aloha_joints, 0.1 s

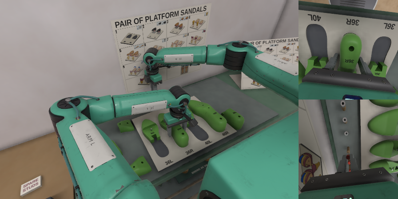R joints 92 10 -96 60 -86 86 -44, 724 -24 113, 0 0 -100, -100 -7 0, 12. L joints 90 18 -102 110 -95 79 89, 462 -11 44, 0 0 -100, 8 100 0, 64. Torso joints 591. Base. Camera 84 257 614, 73 -28 -62, -42 -90 -8
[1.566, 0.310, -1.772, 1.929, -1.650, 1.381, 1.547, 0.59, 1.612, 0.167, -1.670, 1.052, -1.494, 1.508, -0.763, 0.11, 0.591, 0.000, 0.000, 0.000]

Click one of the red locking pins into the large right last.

[1.580, 0.312, -1.758, 1.933, -1.631, 1.394, 1.545, 0.59, 1.658, 0.172, -1.648, 1.057, -1.469, 1.557, -0.763, 0.00, 0.591, 0.000, 0.000, 0.000]
